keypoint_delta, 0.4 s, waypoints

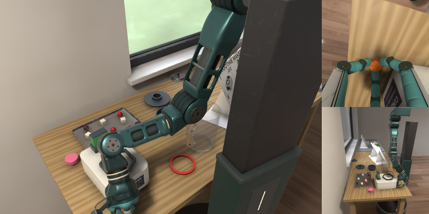R -120 723 433, 0 100 0, -38 0 93, 21, tips 0 -19 151, 16 10 151, -17 10 152. Base. Camera 742, -1 59 81, 100 2 0

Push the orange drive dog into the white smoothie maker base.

R500494500494500514506500486t500511495i486492492m515491492 B500500500
